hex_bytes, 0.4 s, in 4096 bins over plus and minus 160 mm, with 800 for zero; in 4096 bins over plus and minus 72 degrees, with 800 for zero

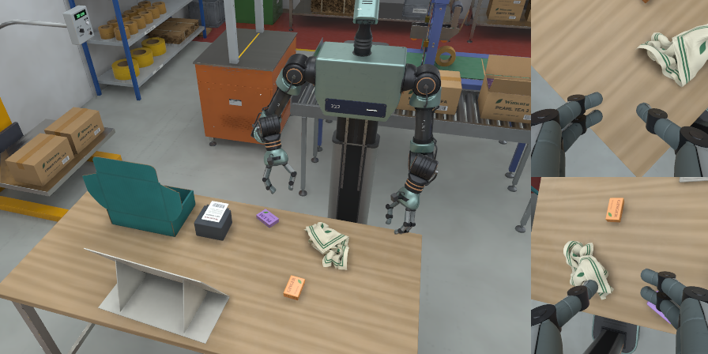R 20 1047 1261, 16 88 -44, -96 24 12, 50, tips 0 -34 146, 12 33 147, -12 33 147. L 406 1098 1098, -32 92 -21, -42 6 90, 39, tips 0 29 145, 12 -28 146, -12 -28 146. Base. Camera 1297, -2 62 78, 100 4 0

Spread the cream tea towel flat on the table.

8008008008008008009A380080080080080080080080080080F71BA9375A726C47AAA800800800800800800800800800800800800
